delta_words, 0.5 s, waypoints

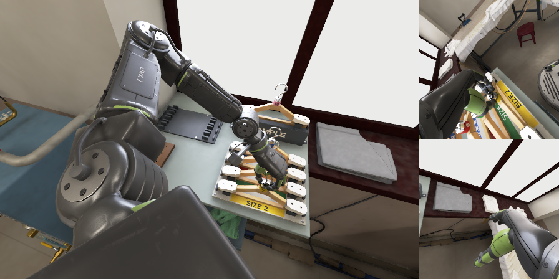R 516 249 154, 0 100 0, 81 0 59, 96, tips 15 -12 123, 21 106 124, 4 106 125, -13 107 122, -28 104 102. L 176 525 290, 0 100 1, -86 0 50, 16, tips 16 -31 124, 25 -63 125, 6 -62 124, -10 -42 56, -22 -42 51. Base. Head 54 48. Camera 650, 0 74 67, 100 0 0

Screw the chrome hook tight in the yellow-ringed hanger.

R right 0 L left 1 down 1 cw 36 close 15t502472488i497514495m499512494r500498499l501500500 B500500500
